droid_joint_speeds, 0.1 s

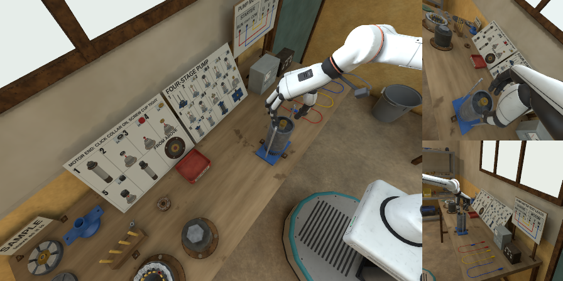R joints 9 -2 104 14 62 -75, 591 28 239, 1 -1 -100, 81 58 0, 58, tips 21 26 177, 34 105 178, 8 106 178, -16 57 94, -31 55 85. Torso joints 403. Base. Camera 468 521 802, 40 -36 -84, -75 -66 -8

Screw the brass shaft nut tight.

[0.01, 0.05, -0.05, 0.03, 0.11, -0.24, 0.71, 0.000, 0.028, 0.000, -0.001, -0.039, 0.000, 0.000, -0.039, 0.000, 0.000, 0.000, 0.000, 0.000, 0.000, 0.000, 0.000, 0.000, 0.000, 0.00]
